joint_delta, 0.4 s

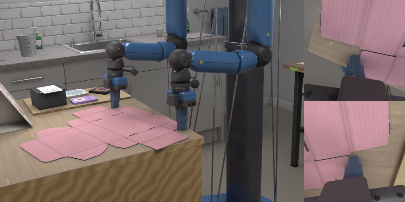R joints 0 -6 105 -3 -96 -3, 414 -228 13, 6 -5 -100, 4 -100 5, 0. L joints -14 -7 107 -4 -98 16, 394 154 13, 5 6 -100, 4 -100 -5, 0. Torso joints 779. Base. Camera 1251 1111 484, -58 -76 -28, -78 62 -5

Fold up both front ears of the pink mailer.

R542505501570486480500 L502502495501503488500 B500500500
